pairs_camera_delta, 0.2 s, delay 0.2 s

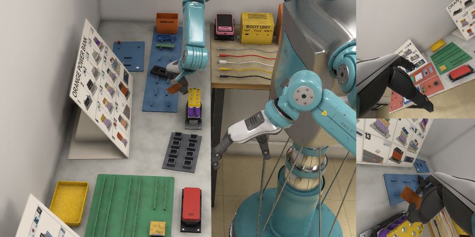R -1 -105 1713, 9 68 73, -54 -58 61, 19, tips 17 23 107, 18 69 108, 6 44 64. L 142 88 1121, -1 74 67, 99 -10 13, 96, tips 15 12 123, 21 -106 124, 4 -106 125. Base. Camera 1997, 1 -74 -67

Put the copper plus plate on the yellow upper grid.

R: position x=+20 y=+7 z=-9 rotation rx=-1.6 ry=-13.3 rz=-11.6 grip=-15 thumb thumb_x=-1 thumb_y=+1 thumb_z=-1 index index_x=+1 index_y=-5 index_z=-2 middle middle_x=+0 middle_y=+0 middle_z=+0 | L: position x=+0 y=+0 z=+0 rotation rx=+0.0 ry=+0.1 rz=-0.1 | base forward=+0 left=+0 turn_left=+0.0
